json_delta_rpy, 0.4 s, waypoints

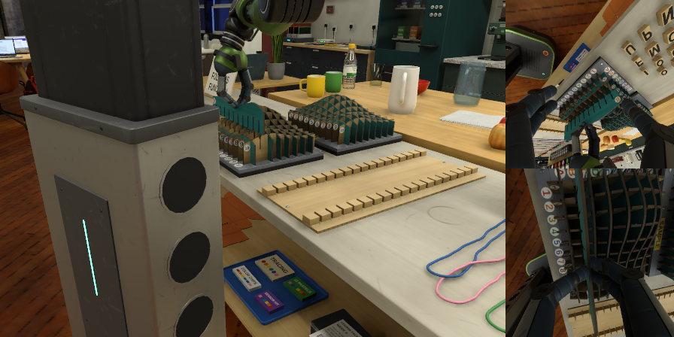R 421 283 155, 17 -5 -98, 93 -33 17, 0, tips 0 -8 144, 12 7 146, -12 6 146. L 338 485 209, 30 -31 -90, 93 31 20, 94, tips 0 56 146, 12 -55 147, -12 -55 146. Base. Camera -376 -434 381, 72 60 -36, 64 -77 -1

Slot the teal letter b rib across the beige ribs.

{"right": {"position": {"x": -0.2, "y": 0.4, "z": -25.5}, "rotation": {"roll": -0.1, "pitch": 0.0, "yaw": 0.1}, "thumb": {"thumb_x": 0.0, "thumb_y": 22.0, "thumb_z": -12.0}, "index": {"index_x": 0.0, "index_y": -21.0, "index_z": -12.0}, "middle": {"middle_x": 0.0, "middle_y": -22.0, "middle_z": -12.0}}, "left": {"position": {"x": 0.1, "y": 0.1, "z": -0.1}, "thumb": {"thumb_x": 0.0, "thumb_y": 0.3, "thumb_z": 0.0}, "index": {"index_x": 0.0, "index_y": -0.2, "index_z": -0.1}, "middle": {"middle_x": 0.0, "middle_y": -0.4, "middle_z": 0.0}}}
